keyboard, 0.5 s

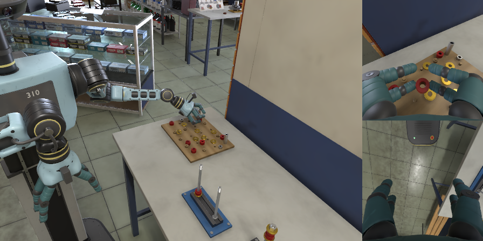R -252 510 407, 0 100 0, 74 0 67, 112, tips 19 -66 131, 19 66 131, -19 66 131, -19 -66 131. L 140 719 1073, 86 51 -10, -12 0 -99, 17, tips 19 17 109, 19 -17 109, -19 -18 110, -19 18 110. Base. Camera 802, 2 57 82, 100 -3 0

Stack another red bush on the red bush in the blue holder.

L> d30 r48 s126 q1 middle 0 0 -1 ring 0 -1 -1
